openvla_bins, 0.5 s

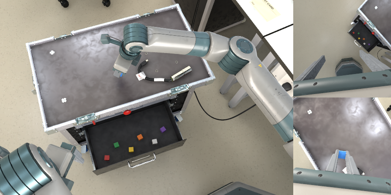R -106 -103 1037, -28 28 92, 35 -86 37, 24. L -193 216 648, -2 39 92, 33 -86 38, 128. Camera 1485, 2 -39 -92

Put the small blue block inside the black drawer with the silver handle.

129 125 120 128 128 129 0 128 128 128 128 128 128 255
